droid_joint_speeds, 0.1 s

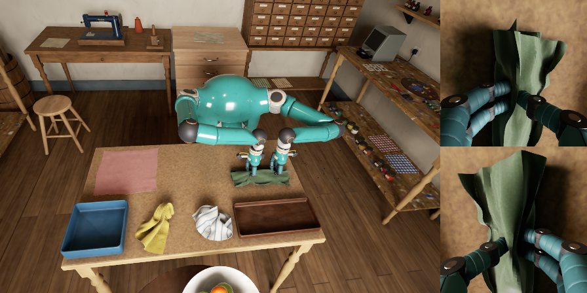R joints 129 34 -87 105 -80 79 98, 399 58 41, 2 0 -100, -100 1 -2, 7, tips 0 -12 142, 12 13 144, -12 13 144. L joints 90 72 -50 131 -88 97 79, 402 183 42, 3 -1 -100, 100 0 3, 4, tips 0 10 142, 12 -11 144, -12 -11 145. Torso joints 371. Base. Camera 1192 -266 1000, -71 14 -69, 13 99 7

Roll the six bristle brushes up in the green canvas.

[0.00, 0.00, 0.00, 0.00, 0.00, 0.00, 0.00, 0.92, 0.000, -0.010, 0.006, 0.000, 0.000, 0.000, 0.000, 0.000, 0.000, 0.00, 0.00, 0.00, 0.00, 0.00, 0.00, 0.00, 0.93, 0.000, 0.000, 0.000, 0.000, -0.014, 0.004, 0.000, 0.000, 0.000, 0.000, 0.000, 0.000, 0.00]
